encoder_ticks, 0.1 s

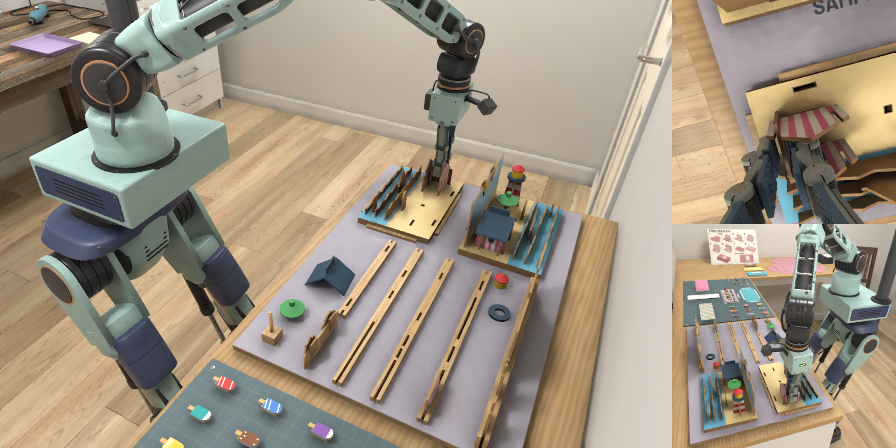R joints -27 58 31 74 -31 57 -117, 459 432 69, 0 0 -100, 0 -100 0, 13. Torso joints 374. Base. Camera 718 -564 662, -37 71 -60, 88 47 1
1739,2706,2405,2887,1691,2695,721,13,374,0,0,2048

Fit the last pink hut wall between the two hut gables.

1743,2689,2411,2888,1697,2711,718,13,374,0,0,2048
